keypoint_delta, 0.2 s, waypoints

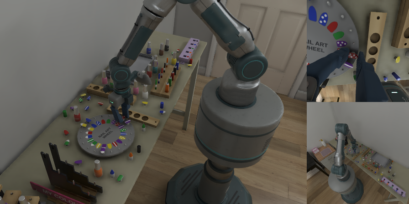R -83 824 879, 5 100 7, 61 -9 79, 25. Base. Camera 1672, 3 64 76, 100 -5 0

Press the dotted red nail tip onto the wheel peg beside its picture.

R500502500516498521485502482
